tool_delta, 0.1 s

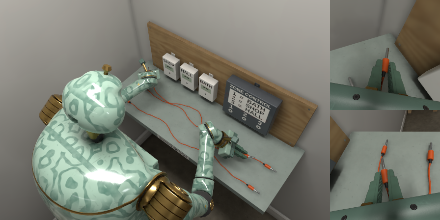R 255 1127 572, 75 63 -20, -30 5 -95, 12. L -174 1118 1081, -10 59 80, 99 -3 15, 12. Base. Camera 2052, -6 80 59, 100 8 0

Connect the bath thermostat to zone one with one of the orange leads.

R502484481516499490489 L489523463487500506488
